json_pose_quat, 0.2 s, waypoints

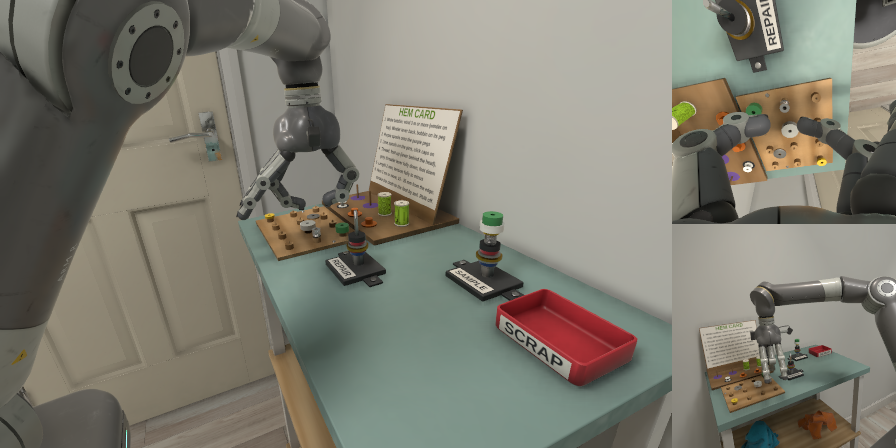R 527 237 84, 0 0 -100, -95 32 0, 30, tips 0 -28 158, 30 124 157, 0 26 161, -30 125 157. Base. Camera 293 -341 300, 40 84 -38, 89 -46 -8
{"arm": {"position": [0.527, 0.237, 0.084], "rotation": [0.001, -0.583, 0.813, 0.000], "gripper": 0.030, "thumb": [0.000, -0.028, 0.158], "index": [0.030, 0.124, 0.157], "middle": [0.000, 0.026, 0.161], "ring": [-0.030, 0.125, 0.157]}, "base": [0.000, 0.000, 0.000]}

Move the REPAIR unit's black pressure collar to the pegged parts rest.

{"arm": {"position": [0.532, 0.207, 0.117], "rotation": [0.001, -0.533, 0.846, 0.000], "ring": [-0.030, 0.124, 0.158]}}
